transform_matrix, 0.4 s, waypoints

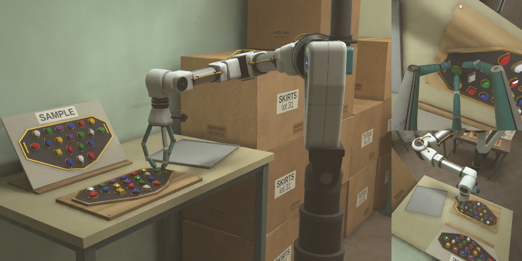R 519 -266 46, 0 0 -100, 53 85 0, 30, tips 0 -21 199, 19 11 199, -18 11 199. Base. Camera 156 1377 569, 14 -96 -23, -99 -15 0
matrix: -0.851 0.525 0.005 0.519 0.525 0.851 0.003 -0.266 -0.003 0.005 -1.000 0.046; gripper: 0.030; thumb: 0.000 -0.021 0.199; index: 0.019 0.011 0.199; middle: -0.018 0.011 0.199
base: 0.000 0.000 0.000

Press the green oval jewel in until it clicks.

matrix: -0.851 0.526 0.002 0.510 0.526 0.851 0.003 -0.264 0.000 0.004 -1.000 0.031; gripper: 0.032; thumb: 0.000 -0.023 0.199; middle: -0.019 0.011 0.199
